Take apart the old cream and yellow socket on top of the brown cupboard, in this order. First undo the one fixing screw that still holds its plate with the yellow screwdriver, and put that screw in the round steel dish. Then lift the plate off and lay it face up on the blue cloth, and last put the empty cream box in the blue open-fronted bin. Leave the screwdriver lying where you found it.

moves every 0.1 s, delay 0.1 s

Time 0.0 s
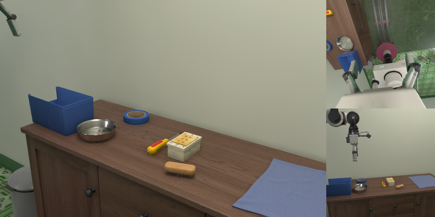C521 R382540486500600500439500421126e272455547

hold
B505500500
B518500500
B535500500
B545500500
B545500500
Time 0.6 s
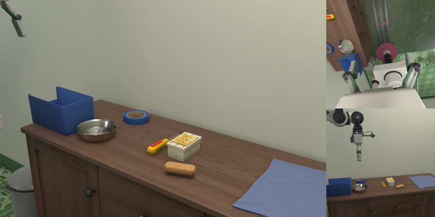C521 R388539483500600500439500421126e277455542

B535500500
B518500500
hold
hold
hold
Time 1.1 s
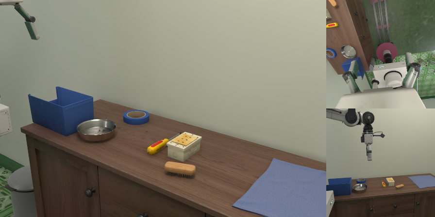C521 R399540474500600500439500420126e290454533

hold
hold
R505504503501503501500
R512510506503506503492
R523520512505511506500
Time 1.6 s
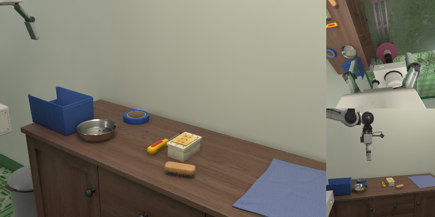C521 R399540474500600500439500421126e289454534

R533528517508515509486
R541535521510519510500
R546539524512522511494
R548541526513523510500
R549541526514524510493
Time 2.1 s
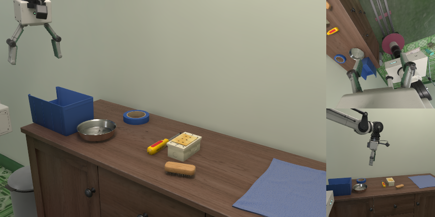C521 R415553482489598514421500439106e309452523

R550541526515524509500
R550541526516524507492
R550541526516523506500
R550540526516523505493
R551540526517524504500
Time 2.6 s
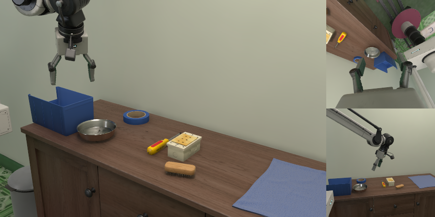C521 R435570492487591539405500468091e337457511

R551540526517524503493
R551540526518524501500
R552540525518524500492
R552540525518524499500
R552540525517524498493
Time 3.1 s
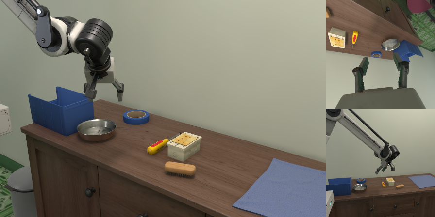C521 R457587503500579562400500501074e360467502

R552540525517524497500
R552540525517524496493
R551540524517524495500
R549540524516524494494
R543541523515522493500
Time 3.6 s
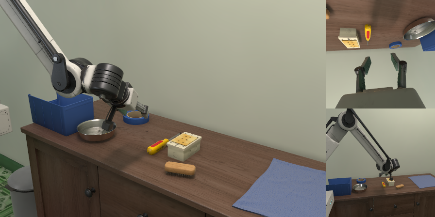C521 R476602512523564574405499530062e379481497

R536543521513519493495
R528544520512516493500
R521542517510514493500
R514534514507511494500
R508524510505507496500
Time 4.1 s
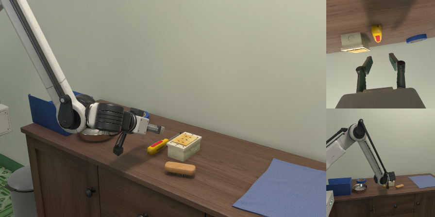C521 R490620521548546575416500554052e395498495

R504513506503504498500
R502507502501502499497
hold
hold
hold
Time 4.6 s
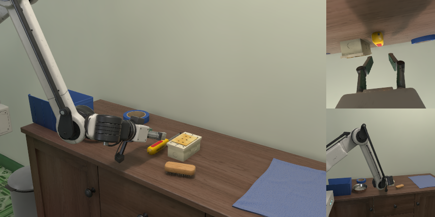C521 R493626523555541573420500560049e399505496

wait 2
R500503501
R501506503500500500497
R502513505
R504518507
R504522507
R503522507500501500500
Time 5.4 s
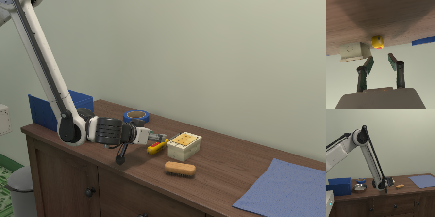C521 R493629524555541573420500560046e401508496

R502521505
R501518503
R501513501
R500509500
hold
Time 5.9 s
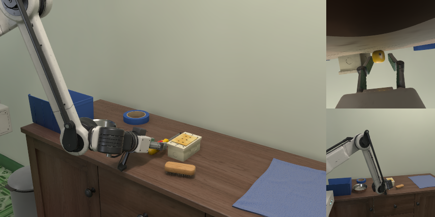C521 R494638526555540573420500560046e405514496

hold
hold
R500500500500500500460
R500500500500500500460
R500500500500500500460
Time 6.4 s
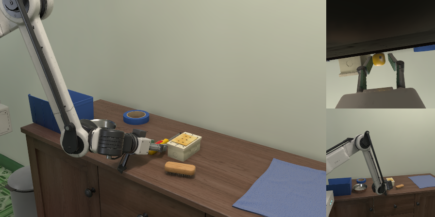C521 R494639526555541573420500560043e406515496

R500500500500500500467
hold
hold
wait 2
R500494500
R500486500
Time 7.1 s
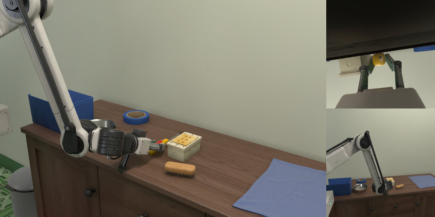C521 R494639526555540573420500560028e406515496

R501473500498500502500
R502462499496500503500
R505451498490499507500
R507444496484499511500
R510440494478499516500
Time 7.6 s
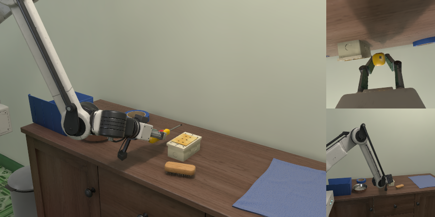C521 R495626526552548570420500560028e400504499

R511438493474500518500
R512436493472500519500
R512436492471500520500
R512440492471499520500
R513447491470499520500
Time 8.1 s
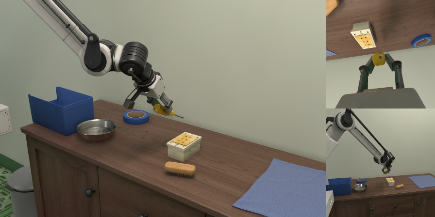C521 R500600523533582547419499558028e381480510

R514460491470499520500
R515473491470499519500
R516484491470499519500
R516491490470499519500
R516494490469499520500
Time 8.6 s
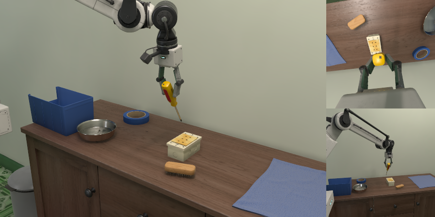C521 R505586519506599509418500557028e382480518

R516496490470499520500
R515498492472499518500
R512500493477500514500
R508503495484500510500
R505505498490500506500
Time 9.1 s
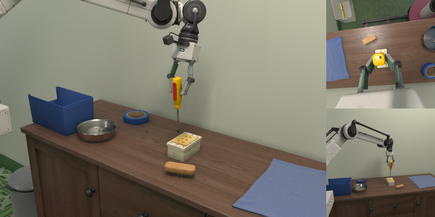C521 R511585515481594472417500556028e398496526

hold
R501503500
hold
hold
hold
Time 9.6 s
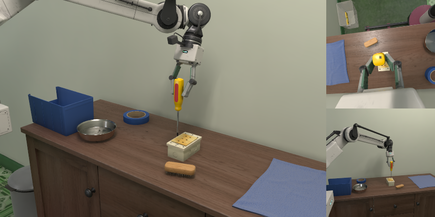C521 R512586515477591466417500556028e402502528

R500505500
R501511500
R501518500
R501522500
R500521500
R500518500
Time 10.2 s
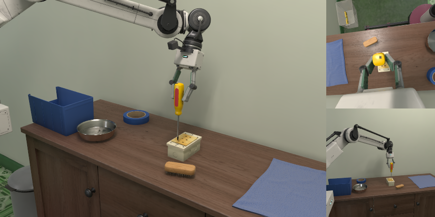C521 R512591515477591466417500556028e403504528

R500513500
R500513500500499500500
R500513500500494501500
R499513500501488501500
R499512500501480500500
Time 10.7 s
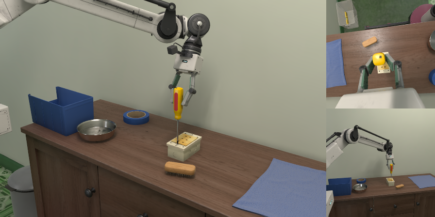C521 R512594515477591465417500555029e404505529

R499511500502473500500
R499510500501468500500
R499510500501466500500
R499509499501465500500
R499509499502465500500
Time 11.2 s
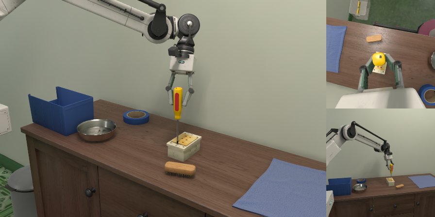C521 R511594515490591459403500523029e398497530

R500509499502465501500
R500509499501466501500
R500509500501470501500
R501509500501476501500
R501509499501485501500
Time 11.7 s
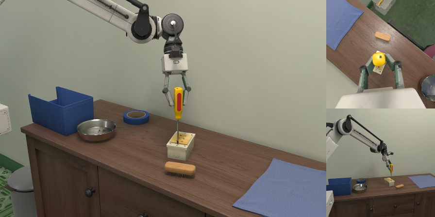C521 R510594515510591459403500477029e390488530

hold
hold
hold
hold
R501509499501493501500
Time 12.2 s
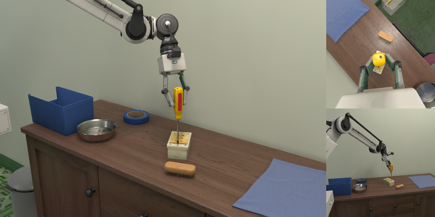C521 R510594515515591461406500465029e388486530

R501510498501487501500
R500510497501478501500
R500510497501471501500
R501510497501466501500
R501510497501464501500
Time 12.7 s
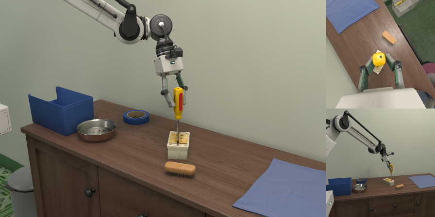C521 R510594514524591465417500444029e385483528

R501510498501469502500
R502510498501475502500
R502510499500484502500
R502510499
hold
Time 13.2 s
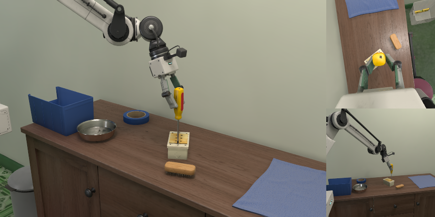C521 R510595514534591476442500418029e380478525

hold
hold
R502510499501492501500
R502510498501483501500
R502510497501471501500
R502509497500463502500
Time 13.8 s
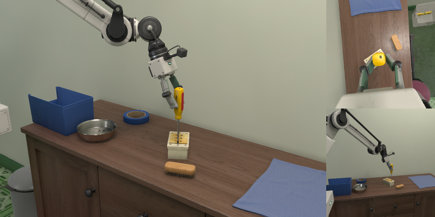C521 R510595514536591479449500414029e379478524

R503509497500457502500
R503509497500454501500
R503509497500453501500
R503509497500453501500
R504509499499453501500
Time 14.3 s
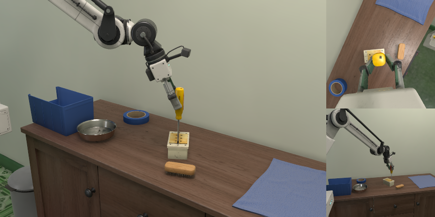C521 R510595513541591499497500400029e377476519

R504509499499454501500
R504509499499460501500
R503509499500468500500
R503509500500480500500
R502509500
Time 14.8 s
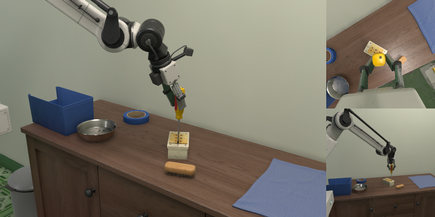C521 R510595512534591523555500416029e381480513

hold
hold
R502509501499499501500
hold
hold
R502509500499491501500
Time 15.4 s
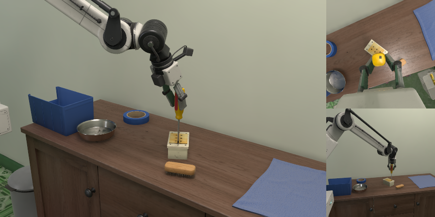C521 R511595512531591527565500424029e382481512

R503509500499483501500
R504508499499470501500
R504508500499461500500
R504508500499455500500
R504508500499452500500
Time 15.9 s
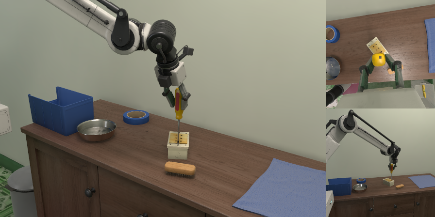C521 R511595512520591536586501449029e386484510

R504508501499451500500
R504508502499451500500
R503508502499451499500
R503508503500452499500
R503508503500452499500
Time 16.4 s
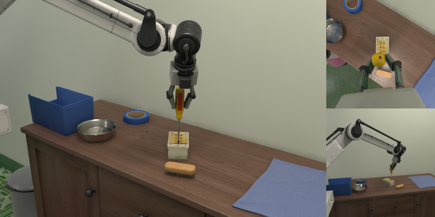C521 R512595512493591540599501515029e397497507

R503508503500452500500
R502508503500451500500
R501508503500451500500
R501507503500451499500
R501507503500453499500
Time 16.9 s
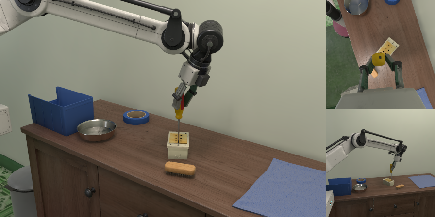C521 R513595513469591527567501574029e407513510

R501507503500459499500
R500507503500468500500
R500507502500479500500
hold
hold
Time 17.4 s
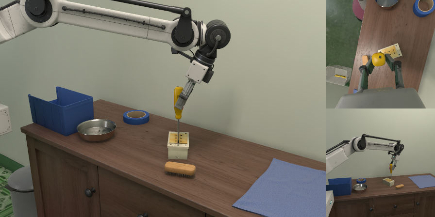C521 R513595514460591510525501597028e411521516

R501507500501499499500
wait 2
R501504501
R502501501
R502497501
R502493501500502499500
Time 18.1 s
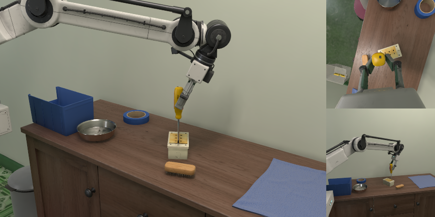C521 R513595514460591509524501597028e412521516

R500491500500511499500
R499492499500525500500
R499496498500544500500
R499498497500560500500
R499499499499570499500
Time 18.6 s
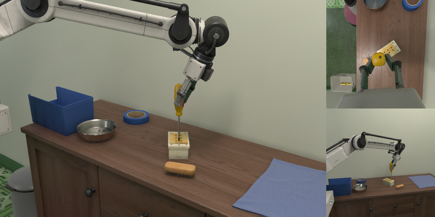C521 R513592513465592521553501585028e410517514

R498499501498574498500
R499499502498575498500
R499499501498575499500
R500499499499575500500
R500499498500575500500
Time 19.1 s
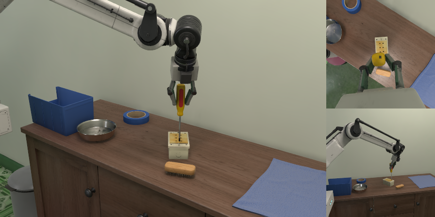C521 R513592514501593537600501497028e396496509

R500499498500573500500
R500498498500571499500
R499499498500567499500
R499499499500565499500
R499499498500563500500
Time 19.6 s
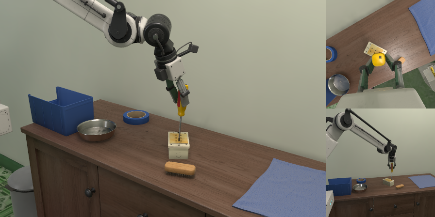C521 R513592513530593522558501418028e382480514

R499499499500563500500
R499500499500563500500
R498500499499564500500
R498500500499564500500
R498500501499566500500
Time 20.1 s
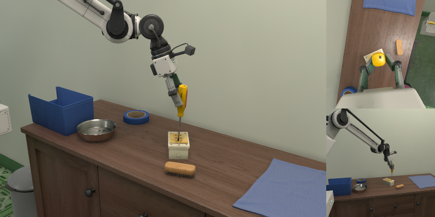C521 R512592512535593487463501407028e379477521

R498499501499569500500
R498500502499572500500
R499500502499574501500
R499500502499567501500
R499500502499556501500
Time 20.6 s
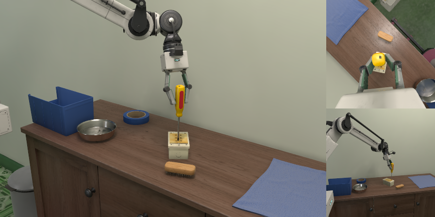C521 R511592513508593464402501480028e388486528

R499500502499538500500
R499500501500521500500
R500500500500509500500
R500500500
hold
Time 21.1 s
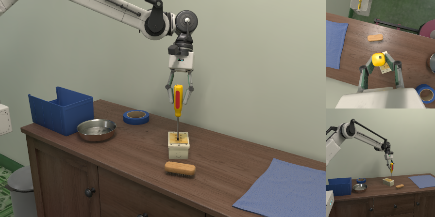C521 R511592513492593463403500523028e396495528

hold
R501501499
R502503499
R502504499
R501505500
R501507500
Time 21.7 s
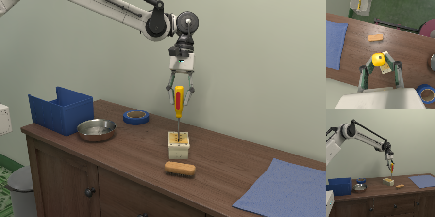C521 R512593513491593463403500524028e397496528

R500509500
R500508500
R500507500500498500500
R500507500500490500500
R500507500500478501500
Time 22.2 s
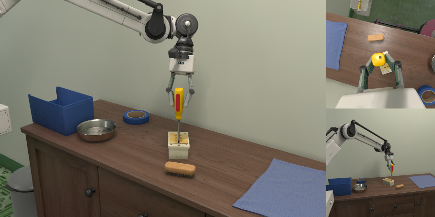C521 R512595513492593463403501522028e397496529

R500507499500462501500
R501507499501449501500
R502507499501441501500
R503507499501437501500
R503507499500436501500
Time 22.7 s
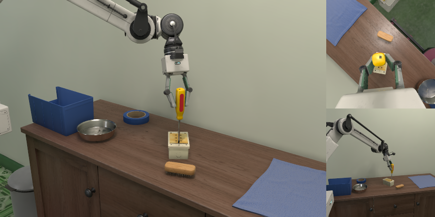C521 R512595513514593465407501464029e390488528

R503507500500436501500
R503506500500436501500
R503506500500436501500
R503506500500436501500
R502506501500436501500
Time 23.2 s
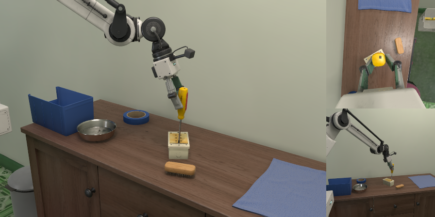C521 R513595513536593489471500404028e381479522

R502506501500436500500
R502506502500435500500
R501506502500435500500
R501506502500435500500
R501506502500436500500
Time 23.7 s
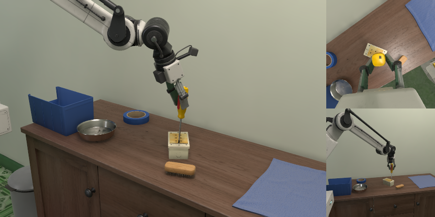C521 R513595514532593519550500413028e383481515

R500506502500436500500
R500506502500436500500
R499506501500435500500
R499506501500435500500
R499506501500435500500
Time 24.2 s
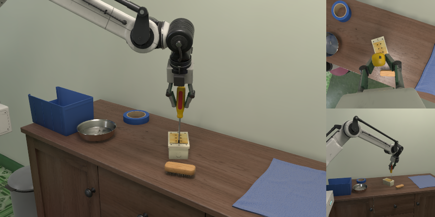C521 R513595514501593537600501494028e393492510

R499506501500436499500
R499506501500436499500
R498506500501436499500
R499506500501437500500
R499506500500446500500
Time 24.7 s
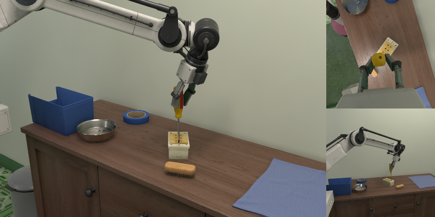C521 R512595514471593524566501575028e405509512

R499506499500457500500
R499506499500473500500
hold
hold
hold
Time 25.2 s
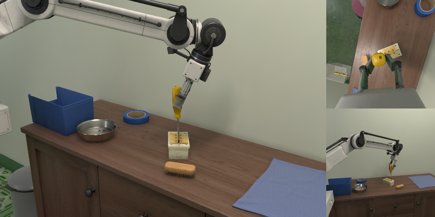C521 R511595514463593509524501597028e409515517

R501506500500499500500
hold
hold
R500506500500505500500
R500505500500511499500
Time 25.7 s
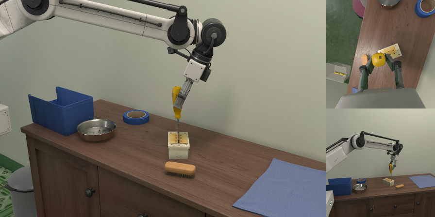C521 R512595514463592508524501597028e409516517

R500504500500520499500
R500503500500526500500
R501503501500531500500
R501503500500533500500
R501503501500534500500
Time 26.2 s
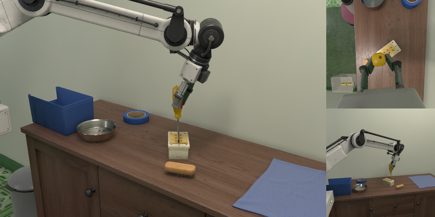C521 R512595514468593519552500585028e408513514

R501503500500534500500
R501503500500533500500
R501503500500532500500
R501503500500528500500
R501503500499523500500
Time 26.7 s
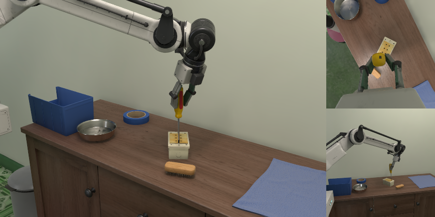C521 R512595514480593532585500553028e403506511

R501503500500514500500
hold
R501503500500503500500
hold
hold
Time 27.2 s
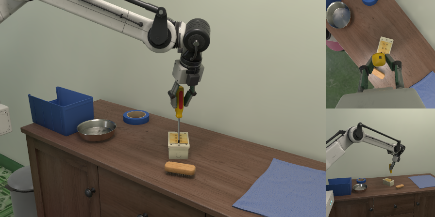C521 R512595515485593535592500539028e401502510

hold
R500501499
R500500499500500500500
R500497499
R500494499500502500500
R500493500500512500500
R500494500500525500500
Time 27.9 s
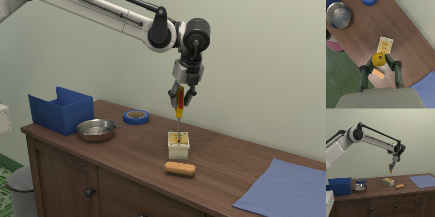C521 R512594514485593535593501538028e400502510

R501496500500543500500
R501498499500558500500
R500498497502568499500
R498499495504572497500
R497499496504571497500
